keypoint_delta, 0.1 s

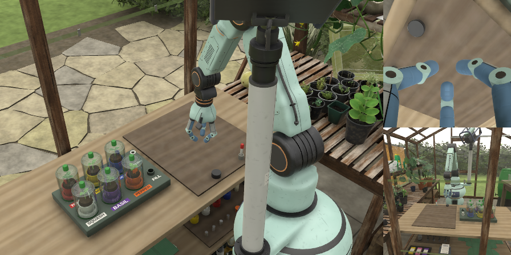R 43 913 1150, -3 100 2, -76 -4 65, 26, tips 0 -21 146, 18 11 147, -18 11 146. Base. Camera 1076, 1 60 80, 100 -1 0

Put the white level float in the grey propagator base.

R545514518503499503507501494t500501500i500500500m500500500 B500500500
